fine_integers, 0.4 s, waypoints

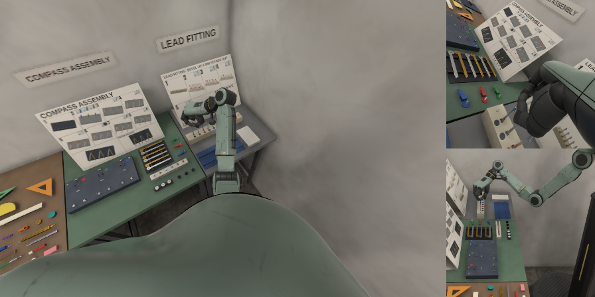R 600 313 911, -2 23 -97, 7 97 23, 0, tips 22 50 127, 26 62 129, 8 54 76, -13 52 68. Base. Head 14 56. Camera 97 16 1532, 54 14 -83, 25 -97 0
60038,31267,91125,-1075,-30923,-3660,0,2195,5011,12697,2565,6180,12933,843,5409,7588,-1331,5180,6771,0,0,0,2501,9801

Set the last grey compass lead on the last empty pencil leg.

59632,31827,90719,-1093,-30932,-3676,62,2622,7068,11334,3009,4173,11471,841,5329,7651,-1330,5189,6774,-24,5,2,2470,9799
